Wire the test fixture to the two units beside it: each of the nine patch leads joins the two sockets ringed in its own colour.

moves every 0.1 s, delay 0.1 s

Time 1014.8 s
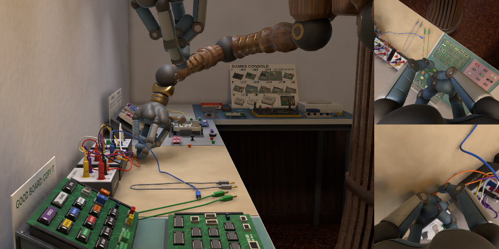C511 R461594598470590468410462479000t500520648i520500679m500476607r481500678e543508703 L495509451521593531597485480000t500480649i520500679m500524607r480500679e573466385

R514501499t500506493 Lt500494494
R521501497 Lt500494494
R524500496t500506494
R525500494t500506495e505500503 Lt500494491
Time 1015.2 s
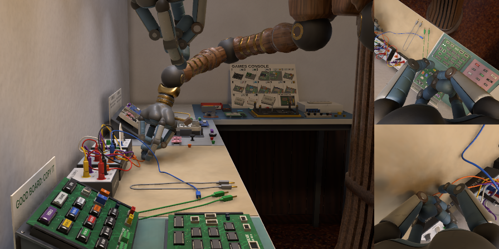C511 R468595597470590468410462479000t500520649i520500679m500476607r481502678e547510705 L495509451521593531597485480000t500480650i520500679m500524608r480500679e573466385

R524500493r499497501e504502502
R523500493t500506494e503505500 Lt500494491
R523500493r499498501e503503501 Lt500494493
R522500492t500506491r499496502e502504500
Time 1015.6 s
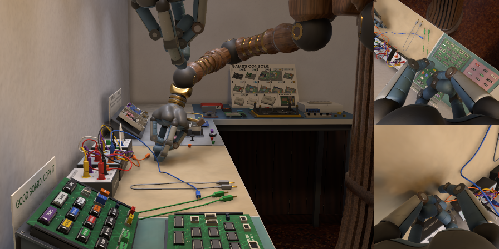C511 R478595594470590468410462479000t500520650i520500679m500477607r481501678e549511706 L495509451521593531597485480000t500480648i520500679m500524607r480500679e573466385

R520500492r499495502 Lt500494494
R515498494501499498500r499494502 Lt500494494
R506494497502496496500r498494501 Lt500494495
R499491499504492494500r497495501
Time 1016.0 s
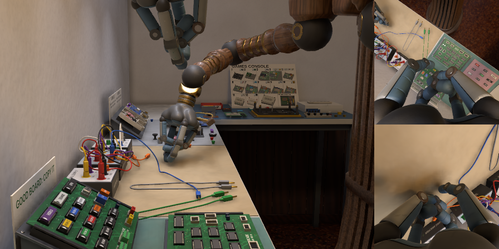C511 R484593591473591469410465476000t500520648i520500679m500476607r480496680e548510705 L495509451521593531597485480000t500480650i520500679m500524607r480500679e573466385

R496491501505489491500t500506494r499501499
R496493501506488490500t500506495r500504499 Lt500494491
R496494500507488490500r501505499
R496495499508487491500t500506494 Lt500494491
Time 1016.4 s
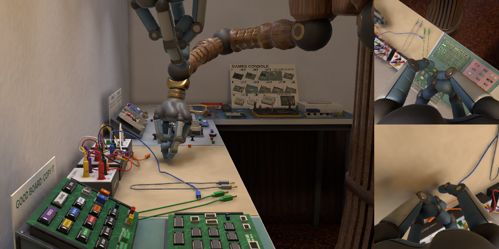C511 R483591592491596474412480458000t500520651i520500679m500476607r479498679e537498700 L495509451521593531597485480000t500480648i520500679m500524608r480500679e573466385

R496496500508486491500e469482476
R496497500509487492500t500506492e470483474 Lt500494493
R497497499509487493500t500506491 Lt500494494
R497498499509487493500 Lt500494494
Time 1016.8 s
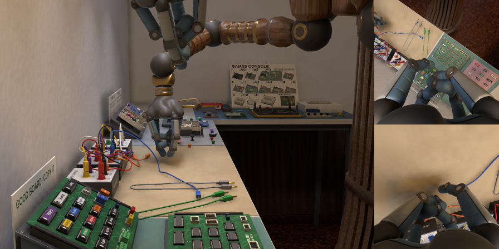C511 R482590591508599487421498439000t500520649i520500679m500476607r480500679e524491689 L495509451521593531597485480000t500480649i520500679m500524607r480500679e573466385

R497498500510487493500 Lt500494495
R498498500511487494500
R498499499511486495500t500506494 Lt500494494
R497499499511486495500t500506495e475491466 Lt500494491
